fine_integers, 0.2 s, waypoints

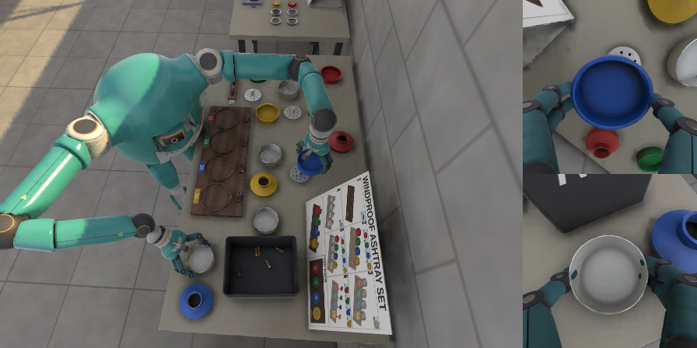R 530 -211 28, 57 26 -78, 42 -91 0, 83, tips 0 -53 145, 12 48 147, -12 47 147. L 550 307 106, -1 1 -100, -99 -10 0, 96, tips 0 60 146, 12 -54 146, -12 -53 147. Base. Camera 823 -181 992, -36 31 -88, 68 74 -1
52956,-21079,2783,-27791,-6082,-9681,8297,0,-5264,14510,1152,4761,14660,-1151,4724,14658,55006,30713,10555,-23299,21064,116,9635,0,6000,14564,1152,-5371,14628,-1151,-5320,14678,0,0,0

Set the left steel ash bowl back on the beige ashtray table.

53022,-21034,2424,-27772,-6093,-9711,6793,0,-3451,14443,1151,3279,14566,-1151,3239,14564,55011,30719,10703,-23295,21056,93,8154,0,4152,14688,1152,-3736,14640,-1151,-4003,14699,-15,6,3
